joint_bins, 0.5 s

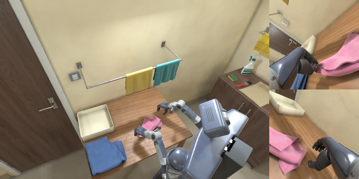R joints 73 22 -71 109 29 -68 2, 496 -214 894, 14 15 -98, 98 13 16, 46, tips 15 16 124, 21 78 126, 4 77 125, -12 78 121, -28 81 110. L joints -56 3 28 106 -35 -63 29, 494 98 874, 32 15 -94, -95 -1 -32, 1, tips 16 -37 125, 22 -53 126, 4 -53 125, -12 -47 122, -28 -49 109. Torso joints 597. Base. Camera 9 609 2159, 50 -48 -72, -69 -72 0

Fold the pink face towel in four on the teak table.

102 125 124 125 102 130 153 124 128 128 128 128 128 128 128 128 128 128 128 128 128 128 128 154 101 154 135 228 171 72 0 128 128 128 128 128 128 128 128 128 128 128 128 128 128 128 128 128 128 128
